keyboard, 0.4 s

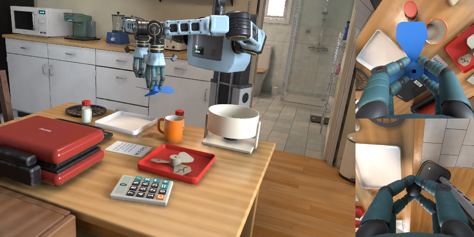R -158 294 1580, 0 100 0, 33 -1 94, 0, tips 20 -6 130, 19 6 131, -19 4 129, -19 -8 129. L -76 282 1295, 0 100 0, 39 0 -92, 12, tips 19 12 130, 19 -16 131, -19 -16 131, -19 14 130. Base. Camera 498, 2 30 95, 100 -6 0

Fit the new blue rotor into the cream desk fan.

R> s1 L> s1 x12 B -8 15 13.8
